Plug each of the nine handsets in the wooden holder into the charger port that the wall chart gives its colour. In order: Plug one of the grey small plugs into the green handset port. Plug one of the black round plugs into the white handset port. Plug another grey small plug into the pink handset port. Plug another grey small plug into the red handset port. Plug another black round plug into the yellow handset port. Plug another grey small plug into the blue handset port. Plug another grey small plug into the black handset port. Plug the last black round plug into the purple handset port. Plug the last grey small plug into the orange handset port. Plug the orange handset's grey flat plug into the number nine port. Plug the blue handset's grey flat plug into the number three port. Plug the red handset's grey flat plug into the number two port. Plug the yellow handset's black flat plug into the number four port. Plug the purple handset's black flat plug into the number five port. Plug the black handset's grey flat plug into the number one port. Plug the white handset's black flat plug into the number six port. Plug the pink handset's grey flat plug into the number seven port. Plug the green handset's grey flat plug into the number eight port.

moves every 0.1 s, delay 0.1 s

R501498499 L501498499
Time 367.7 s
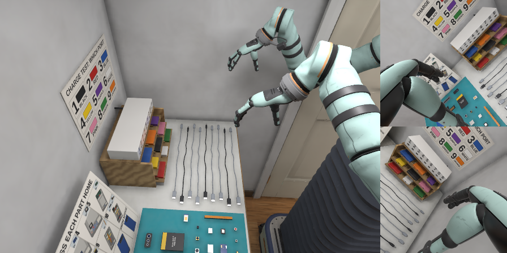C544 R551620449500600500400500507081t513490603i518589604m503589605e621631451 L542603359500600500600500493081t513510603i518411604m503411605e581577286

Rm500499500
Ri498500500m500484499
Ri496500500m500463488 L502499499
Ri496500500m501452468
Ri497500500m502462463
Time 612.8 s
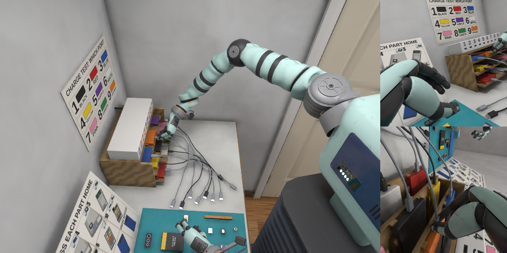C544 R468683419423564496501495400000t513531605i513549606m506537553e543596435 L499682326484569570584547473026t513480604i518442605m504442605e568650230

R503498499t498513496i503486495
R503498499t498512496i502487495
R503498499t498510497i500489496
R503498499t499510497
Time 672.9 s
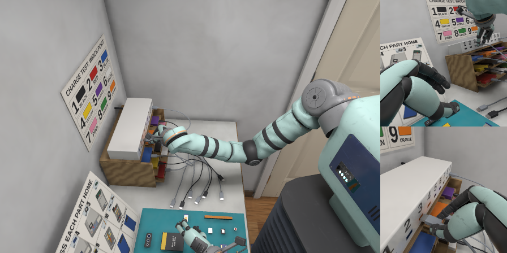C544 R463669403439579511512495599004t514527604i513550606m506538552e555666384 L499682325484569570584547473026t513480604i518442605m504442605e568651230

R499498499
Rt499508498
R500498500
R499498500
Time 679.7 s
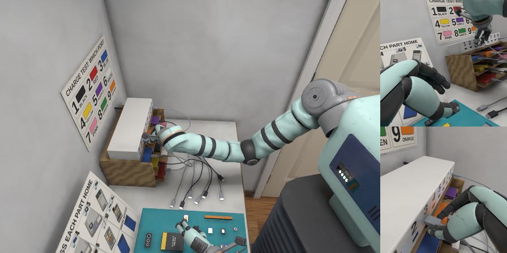C544 R461669403439579510513497599010t515523605i513553606m506538553e553665384 L499682325484569570584547473026t513480604i518442605m504442605e568651230

Rm500499506
Rm500500503
hold
Rm499500502
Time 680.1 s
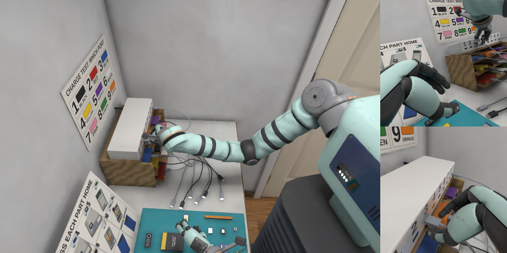C544 R461669403439579510513497599013t513522604i513557605m505537559e553664384 L499682325484569570584547473026t513480604i518442605m504442605e568651230

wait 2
R503496500m500500502
R506493500
R510488499t499500500m500500502
R514484498500499500500m500500502
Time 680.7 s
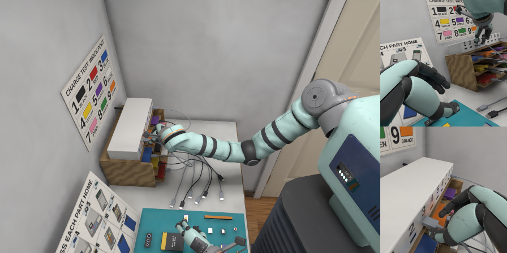C544 R463667403439579510513497599013t513522604i513557605m505536561e554665383 L499682325484569570584547473026t513480604i518442605m504442605e568651230

R519481497500497501500
R525479496500494501500
R532479491499490501500e519510503
R536481486499487502500e524511513
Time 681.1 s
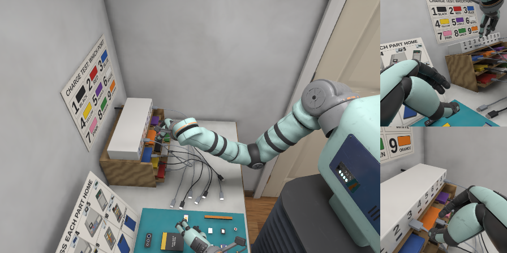C544 R473658400437578503503498600013t513522604i513557605m505536562e561669382 L499682325484569570584547473026t513480604i518442605m504442605e568651230

R536489484499485502500e528511523
R535499484498483502500e533510526
R534505486498483502500e539509524
R534509486498483502500
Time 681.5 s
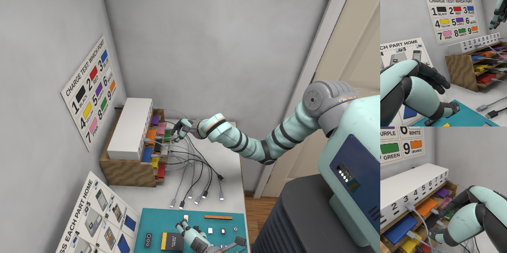C544 R488657393435575487479500598013t513522604i513557605m505536562e576673392 L499682325484569570584547473026t513480604i518442605m504442605e568651230

R533512485498483502500
R532514485498483502500
R529516485497482502500
R525518486497482502500
